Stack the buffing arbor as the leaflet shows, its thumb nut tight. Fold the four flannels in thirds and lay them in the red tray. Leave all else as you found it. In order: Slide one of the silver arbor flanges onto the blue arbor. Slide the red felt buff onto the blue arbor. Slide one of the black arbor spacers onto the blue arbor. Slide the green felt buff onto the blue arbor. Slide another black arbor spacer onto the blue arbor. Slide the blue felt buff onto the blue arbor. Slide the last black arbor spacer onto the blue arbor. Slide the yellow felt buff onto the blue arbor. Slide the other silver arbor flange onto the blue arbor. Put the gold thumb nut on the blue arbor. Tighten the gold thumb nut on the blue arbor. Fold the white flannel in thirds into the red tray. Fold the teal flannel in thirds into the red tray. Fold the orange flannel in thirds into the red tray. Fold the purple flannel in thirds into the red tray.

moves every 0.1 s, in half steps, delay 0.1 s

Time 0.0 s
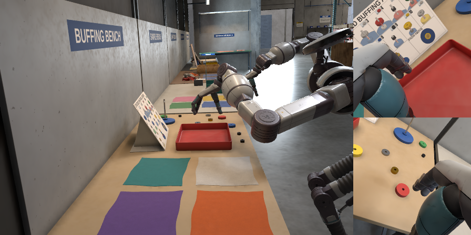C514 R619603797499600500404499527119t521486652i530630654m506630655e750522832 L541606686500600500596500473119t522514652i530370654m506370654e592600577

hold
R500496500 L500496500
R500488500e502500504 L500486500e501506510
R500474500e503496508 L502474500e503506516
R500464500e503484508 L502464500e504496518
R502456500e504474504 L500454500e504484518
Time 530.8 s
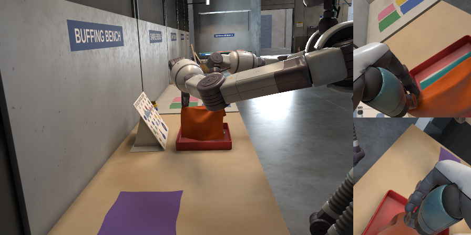C514 R556591678500600500489500401000t523551652i530570654m506572654e663551722 L510592683500600500489500401000t521446651i529433654m506434653e535556550

hold
hold
hold
hold
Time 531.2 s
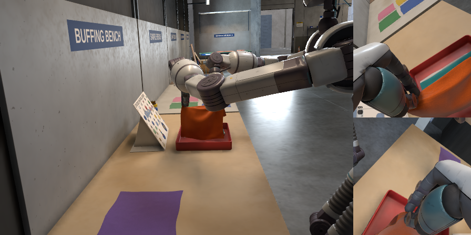C514 R556591678500600500489500401000t523551652i530570654m506572654e663551722 L510592683500600500489500401000t521446651i529433654m506434653e535556550

hold
hold
hold
hold
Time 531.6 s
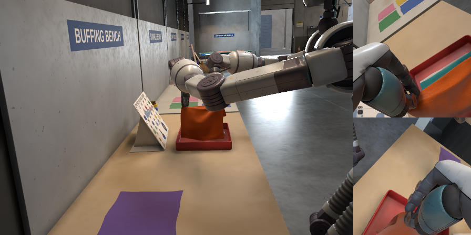C514 R556591678500600500489500401000t523551652i530570654m506572654e663551722 L510592683500600500489500401000t521446651i529433654m506434653e535556550

hold
hold
hold
hold
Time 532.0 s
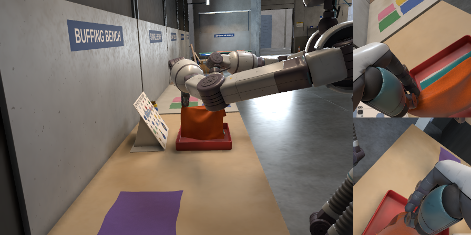C514 R556591678500600500489500401000t523551652i530570654m506572654e663551722 L510592683500600500489500401000t521446651i529433654m506434653e535556550

hold
hold
hold
hold
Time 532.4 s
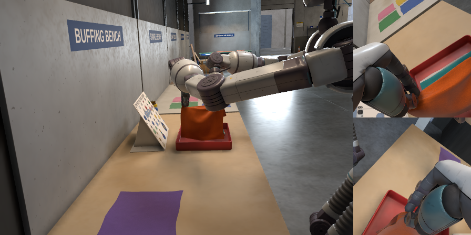C514 R556591678500600500489500401000t523551652i530570654m506572654e663551722 L510592683500600500489500401000t521446651i529433654m506434653e535556550

hold
hold
hold
hold
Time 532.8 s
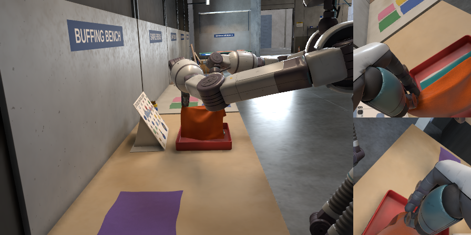C514 R556591678500600500489500401000t523551652i530570654m506572654e663551722 L510592683500600500489500401000t521446651i529433654m506434653e535556550

hold
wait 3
R500504498 L500504498
R498510496 L500510496
R499516490 L499516492
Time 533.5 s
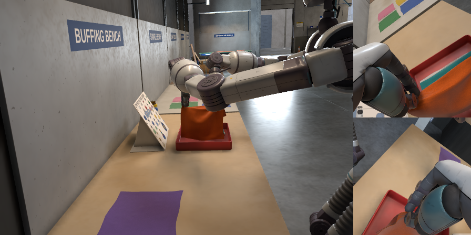C514 R556592678500600500489500401000t523551652i530570654m506572654e663551721 L510593682500600500489500401000t521446651i529433654m506434653e535556550

R499520486 L497520488
R498524482 L498524482
R498526478 L498526478
R498524474 L498524476
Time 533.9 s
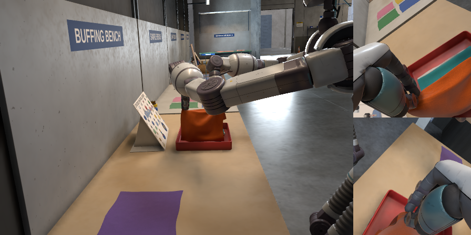C514 R556597674500600500489500401000t523551652i530570654m506572654e662553721 L510598679500600500489500401000t521446651i529433654m506434653e534560546

R498522472 L496522474
R496522472 L496522472
R496522472 L498522472
R498522472 L498524472
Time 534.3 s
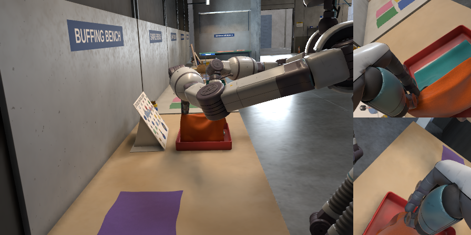C514 R555601669500600500489500401000t523551652i530570654m506572654e661555720 L509602674500600500489500401000t521446651i529433654m506434653e533563542

R498522472e494504497 L498522474
R496522472 L496522472
R496520474 L496522472
R498524472 L498524472
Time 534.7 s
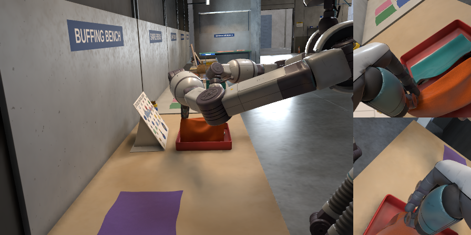C514 R554606662500600500489500401000t523551652i530570654m506572654e659557719 L509607668500600500489500401000t521446651i529433654m506434653e533567534

R498522474 L496522474
R498522472 L496520474
R496522472 L496522474e496508472
R496522472 L496522472
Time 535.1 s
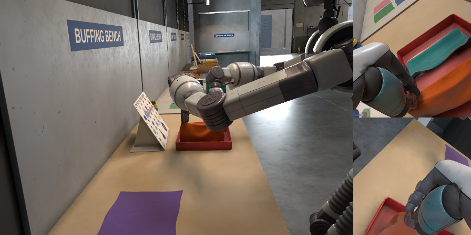C514 R554611657500600500489500401000t523551652i530570654m506572654e658560718 L508612662500600500489500401000t521446651i529433654m506434653e533570529

R496520474 L496522472
R498522474 L498524472
R498522472 L496522474
R498520474 L498518476
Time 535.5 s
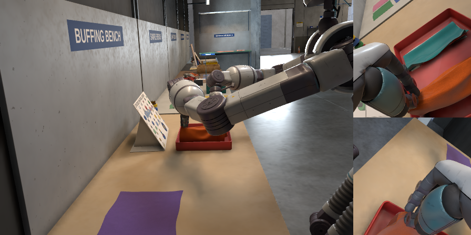C514 R553615651500600500489500401000t523551652i530570654m506572654e656563717 L507616656500600500489500401000t521446651i529433654m506434653e533573523

R498518478 L498518478
R499514484 L499514484
R499510490 L499510490
R498504496
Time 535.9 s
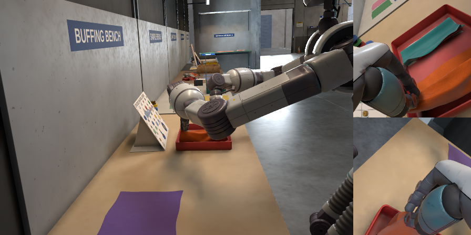C514 R553618647500600500489500401000t523551652i530570654m506572654e654565716 L507619653500600500489500401000t521446651i529433654m506434653e533575519

hold
L500500500
hold
hold
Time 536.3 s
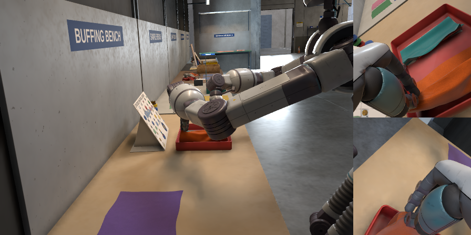C514 R553619647500600500489500401000t523551652i530570654m506572654e654565716 L507619652500600500489500401000t521446651i529433654m506434653e533575519

hold
R500502500 L500502500
R500506500 L500504502
R500510500 L500508504
R502512502 L501512508
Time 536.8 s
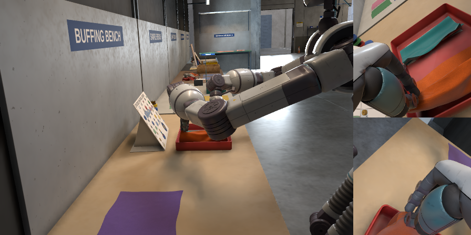C514 R553620647500600500489500401000t523551652i530570654m506572654e654566716 L507620653500600500489500401000t521446651i529433654m506434653e533575520

R501514506 L501514510
R501516512 L501512512
R503514514e506494503 L501512514
R503512516 L503512514
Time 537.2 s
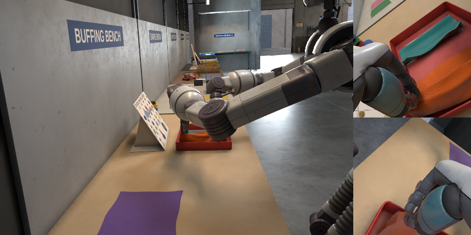C514 R553622649500600500489500401000t523551652i530570654m506572654e655566716 L507622655500600500489500401000t521446651i529433654m506434653e534576521

R503510516 L503512514
R503512516 L501510514
R502510518 L503510516
R502510518 L503508516
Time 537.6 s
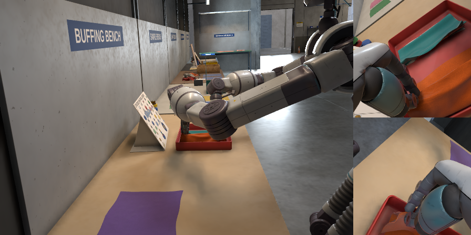C514 R553625653500600500489500401000t523551652i530570654m506572654e657565716 L507625658500600500489500401000t521446651i529433654m506434653e535576525

R502510518 L503510516
R500510518 L501510516
R500508518 L501510516
R503510516 L501510514
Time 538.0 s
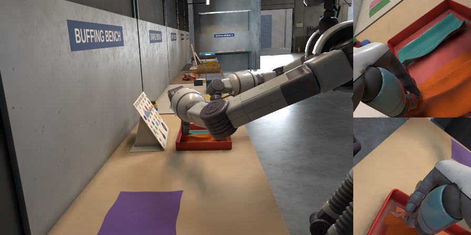C514 R554627656500600500489500401000t523551652i530570654m506572654e658565717 L508627661500600500489500401000t521446651i529433654m506434653e536577528

R503510516 L501510514
R503510516 L503510514
R500508518 L501510514
R500510518 L501510514
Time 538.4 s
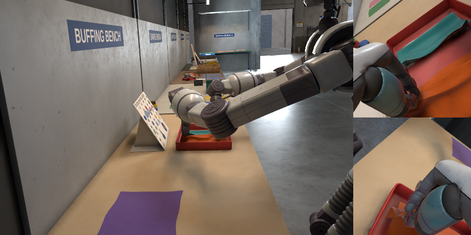C514 R554629660500600500489500401000t523551652i530570654m506572654e659565717 L508629665500600500489500401000t521446651i529433654m506434653e537578532

R503512516 L503512516
R503512514 L503512516
R503510516 L501512514
R501510516 L501512512
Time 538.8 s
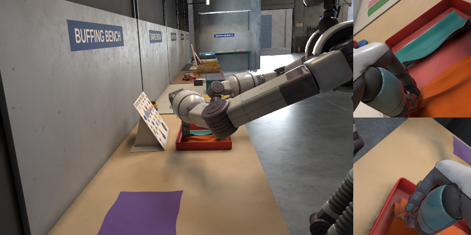C514 R555631663500600500489500401000t523551652i530570654m506572654e660566717 L508632668500600500489500401000t521446651i529433654m506434653e538578535

R501512516 L501512512
R503512516 L501514514
R503512516 L501512514e501496514
R503512516 L501514512
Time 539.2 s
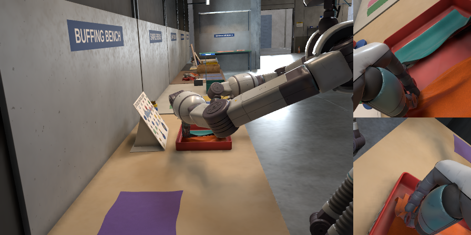C514 R555634667500600500489500401000t523551652i530570654m506572654e661566717 L509635671500600500489500401000t521445651i529433654m506434653e539578539

R503514516 L501512512
R501512516 L503512514
R501512514 L503512514
R503512514 L501514512
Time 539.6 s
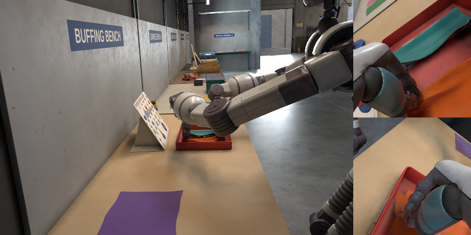C514 R555636670500600500489500401000t523551652i530570654m506572654e662567717 L509637673500600500489500401000t521445651i529433654m506434653e540579542

R503512514 L501512512
R501510512 L501508510
R499508510e498494502 L501506508
R499506506 L500506504
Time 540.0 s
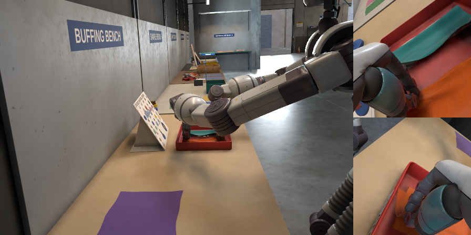C514 R556639673500600500489500401000t523551652i530570654m506572654e662567717 L509639675500600500489500401000t521445651i529433654m506434653e542579544

L500504502
hold
R502500500
hold
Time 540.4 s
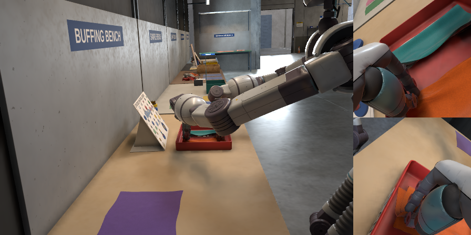C514 R556639673500600500489500401000t523551652i530570654m506572654e662566717 L509640676500600500489500401000t521445651i529433654m506434653e542579545

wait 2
R500502502 L500502502
R499504506 L500504504
R501504508 L501506506
R501504506 L501504506
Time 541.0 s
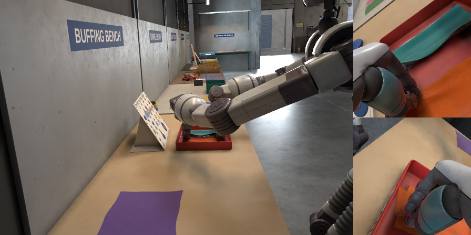C514 R556639674500600500489500401000t523551652i530570654m506572654e662566717 L509640676500600500489500401000t521445651i529433654m506434653e542579545

R502504504t500507497i500494498m500497498 L502502504t502495499i500504498m500500499
R500502502t499497500i499500500m500500499 L500500502t501506501i500497499m500495500
Rt498491501i500504501m500503500 Lt500513502i500493500m500492501
Rt498490501i500506501 Lt500514503i500493501m500492502
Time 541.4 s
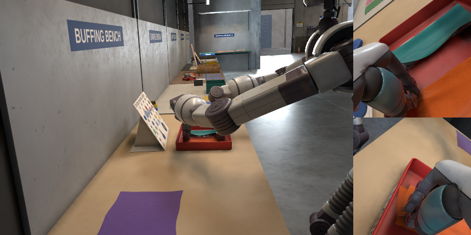C514 R556640675500600500489500401001t523550652i530570654m506573654e662566717 L509641677500600500489500401000t521446651i530432654m506432653e542579546

Rt499492501m500502501 Lt500509502
Rt500497500
R500500502t500496500i500504500m500504500 L500500502t500505500i500496500m500496500
R500500504t500499500i500501500m500502500 L502500504t500501500i500499500m500499500
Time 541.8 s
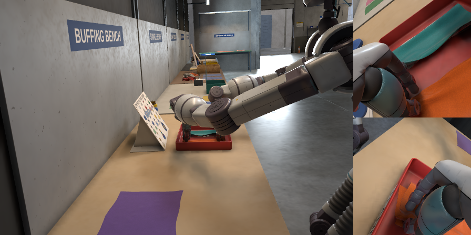C514 R556640675500600500489500401016t521540653i530576655m506575655e662566717 L509641677500600500489500401014t521459653i530425655m506424655e543579546

R501498508t500496501i500504500m500505500 L501498508t500503500i500497500m500497500
R501498512t500498500i500502500m500502500 L501498512t500501500i500499500m500499500
R503496516t500495500i500505500m500505500 L501496516t500505500i500495500m500496500e501486516
R503496516t500499500i500501500m500501500 L503496516t500501500i500499500m500499500e497480516
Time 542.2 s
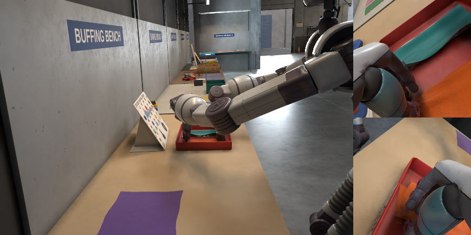C514 R556639677500600500489500401023t521536653i530580655m506580655e663566717 L510640679500600500489500401020t521462653i530422655m506421655e543578549

R501492516t500496500i500503500m500503500 L501490516t500503500i500497500m500497500e495476514
R501488514t500499500i500501500m500501500 L501488514t501501500i500499500m500499500e493478513
R501478512t500497500i500503500m500503500 L501478512t501504500i500496500m500496500e487470509
R501470510 L501470510t500504500e484462505
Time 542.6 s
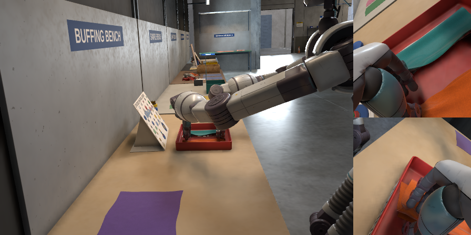C514 R556637680500600500489500401029t521533653i530583655m506583655e664564718 L510638682500600500489500401026t521465653i530419655m506419655e541573551

R499458506 L500458504t500503500i500497500m500497500e482462496
R500450500 L500450498
R499444490 L499444490
R498442480 L500440482
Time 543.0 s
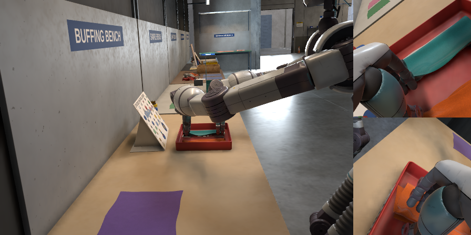C514 R556630681500600500489500401033t521532653i530584655m506585655e664562719 L510631683500600500489500401033t521468653i530415655m506415655e539567550

R496446472 L496448472
R495454467 L497454466
R495466465 L495464463
R495476465 L497476468
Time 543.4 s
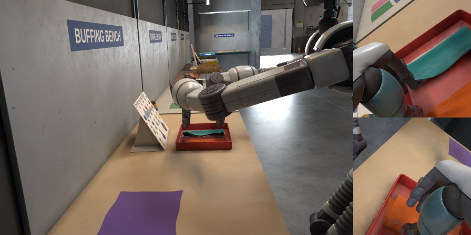C514 R556619675500600500489500401033t521532653i530584655m506585655e664559719 L509620678500600500489500401033t521468653i530415655m506415655e535564544

R498488478 L496488480
R499496492
L500500500
R500500502
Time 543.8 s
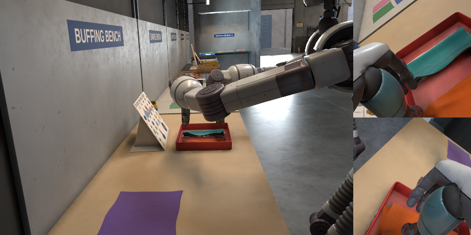C514 R555615671500600500489500401033t521532653i530584655m506585655e662559719 L509616673500600500489500401033t521468653i530415655m506415655e533563539

R500500498 L500500498
R497500486 L497500486
R495500469e490500499 L495500469e489496469
R492498449e482504496 L492500449
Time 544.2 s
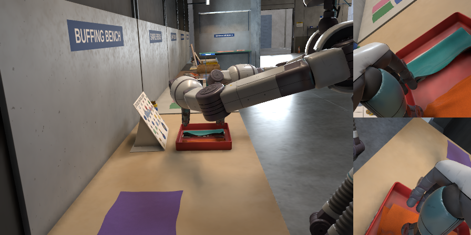C514 R555616669500600500489500401033t521532653i530584655m506585655e661560719 L509616671500600500489500401033t521468653i530415655m506415655e532563536

R488496433e474510494 L488498433
R487498415e467518489 L485498416
R484500404e459522486 L484500404
R484496400e455524484 L482498400
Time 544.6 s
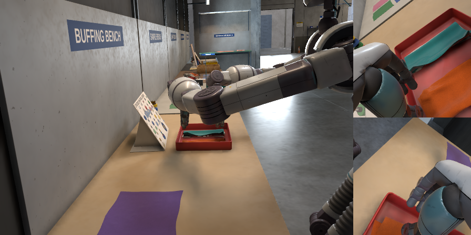C514 R553615657500600500489500401033t521532653i530584655m506585655e657562718 L507616659499600500489500401033t521468653i530415655m506415655e529563524

R484496400e451524482 L484498400
R484498400e450524480 L482496402
R484498400 L482496402
R484498400 L482500400
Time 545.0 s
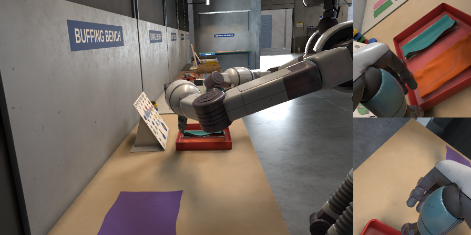C514 R549615633501600500489500401033t521532653i530584655m506585655e644568713 L502615636499600501489501401033t521468653i530415655m506415655e528564500

R482498400 L482500400
R478500402 L478500402
R474502403498500502500e433522462 L474502405e511492421
R468502405e431520458 L468504407e512490427
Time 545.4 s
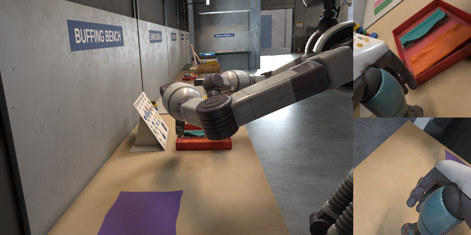C514 R545615613501600500489500401033t521532653i530584655m506585655e630573706 L499615616499600501489501401033t521468653i530415655m506415655e530564482

R464504407e428520454 L462502406e514492431
R460506408 L460506408e517496437
R455508410 L455508410e517496443
R453506412 L451508414e516494449
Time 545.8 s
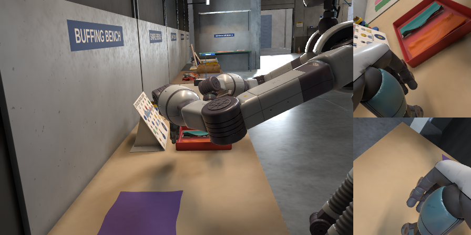C514 R538616593501600500489500401033t521532653i530584655m506585655e615577695 L491616597500600501489500401033t521468653i530415655m506415655e533563468

R451508414 L451510414e516496453
R451508414 L449510413e516496457
R451508414 L449508413e516496459
R451510412 L451510414e513496463
